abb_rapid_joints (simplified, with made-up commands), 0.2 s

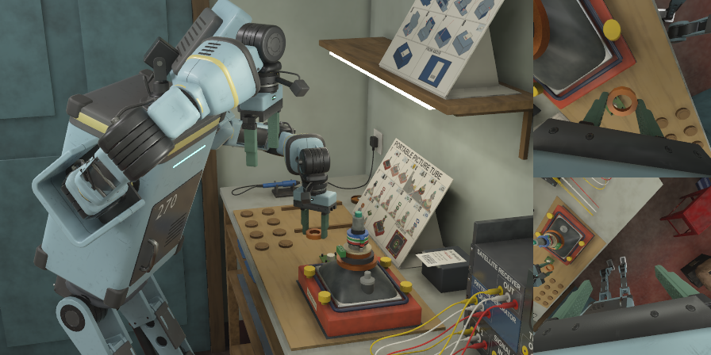R joints 148 37 -84 96 -56 113 -112, 403 -182 527, 0 0 -100, 0 -100 0, 110. L joints 66 64 -54 128 -108 96 -46, 371 296 140, 1 -1 -100, -97 23 -1, 48. Torso joints 452. Base. Camera 844 -1352 926, -33 88 -34, 94 34 -2
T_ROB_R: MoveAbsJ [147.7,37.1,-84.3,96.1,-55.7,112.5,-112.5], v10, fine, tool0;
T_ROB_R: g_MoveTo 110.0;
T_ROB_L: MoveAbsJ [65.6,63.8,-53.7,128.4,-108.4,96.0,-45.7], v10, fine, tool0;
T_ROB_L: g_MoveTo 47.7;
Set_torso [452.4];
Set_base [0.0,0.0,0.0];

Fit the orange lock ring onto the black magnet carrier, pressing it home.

T_ROB_L: MoveAbsJ [73.5,59.1,-53.0,123.8,-103.7,102.3,-46.0], v300, fine, tool0;
T_ROB_L: g_MoveTo 37.7;
